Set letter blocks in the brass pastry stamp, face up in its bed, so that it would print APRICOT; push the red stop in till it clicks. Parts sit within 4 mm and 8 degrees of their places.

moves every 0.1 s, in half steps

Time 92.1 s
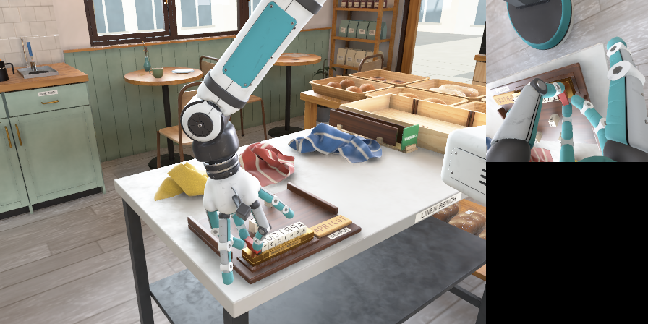C522 R503607410523597501424517563022t500480647i594469643m509512644r487518647l404469642e556471392

R512498504492498526500
R512502500500498522500
R508504496506498516500
R506504496510498510500
R506504496508498504500
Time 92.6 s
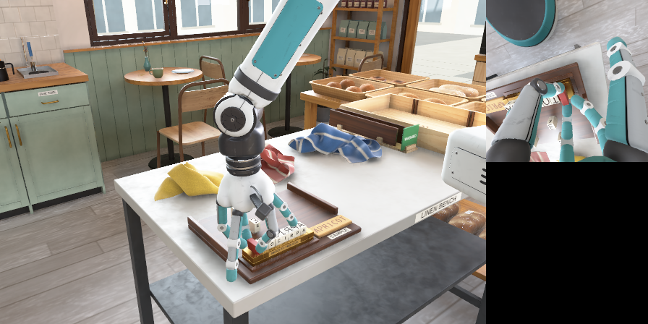C522 R504607410506600502421503562022t500480647i594469643m509512644r487518647l404469642e561464392

R504504498506500500500
R504502498504500498500
hold
hold
hold
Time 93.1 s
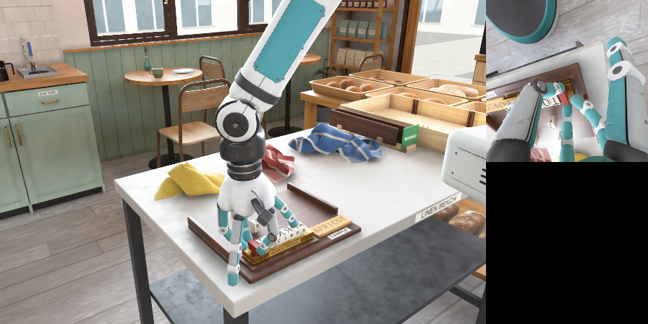C522 R504608410507600505421502561022t500480647i594469643m509512644r487518647l404469642e560464391

R502500498502500498500
R502502498504500496500t500504498r502494497
Rt500501499r501498499
Rt500499500r500501500
R502498500m501501500
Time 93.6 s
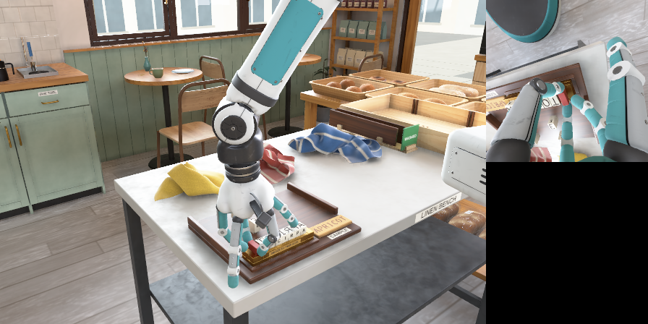C522 R504609410509599507421503561023t500479647i594469643m509512644r487519647l404469642e560465390

Rt500499500r499501500
Rt500499500m501502500
Rt500497500m502503500r498502500
hold
Ri506498496m503503501r499501500l495498496
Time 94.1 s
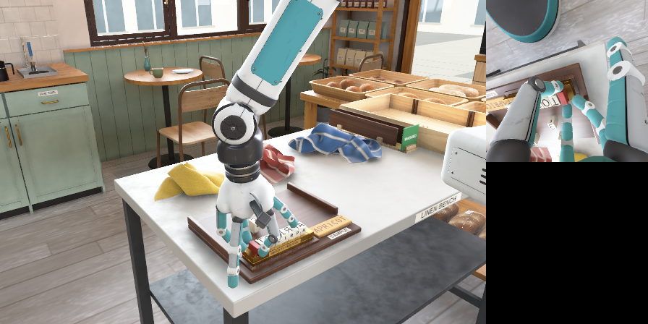C522 R504609410509599507421503561029t500476647i594469643m511514644r485521647l404469642e560465390

R502494498i512496492m503504502r500499500l490497493
R502492498i513496491r500499499l489496492
R504488500500500502500i512496491m502503501l489497492
R504484500500500506500i508498493m501502501l493498494
R502482504500500514500i506498495l495499496
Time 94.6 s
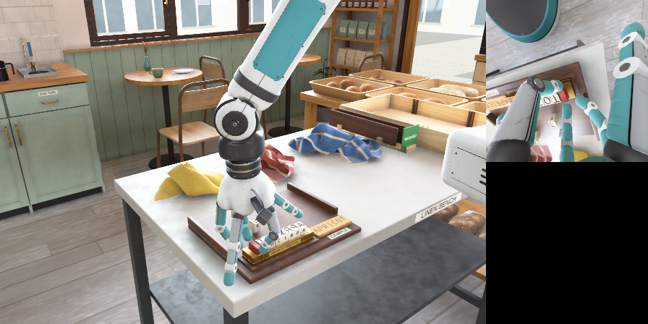C522 R504607410507600507421501561033t500475647i609464632m514519646r485520647l390464632e561463390

R498482510498500522500l497499497
R496486514498498528500
R492490518498498528500
R494496516500500524500
R494500512500500518500
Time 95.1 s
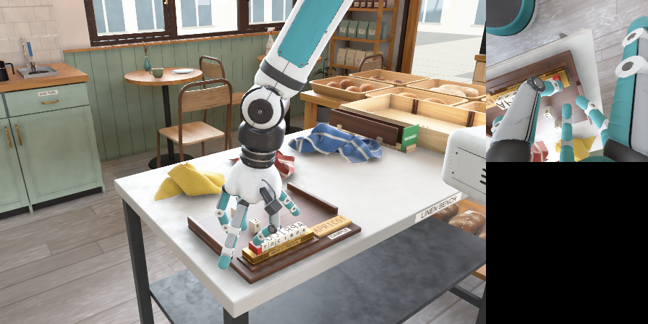C522 R502604414486599506422486561033t500475647i613463629m514519646r485520647l387463629e567458393

R498500506500500510500
R502500504500500504500
hold
R502498498
hold
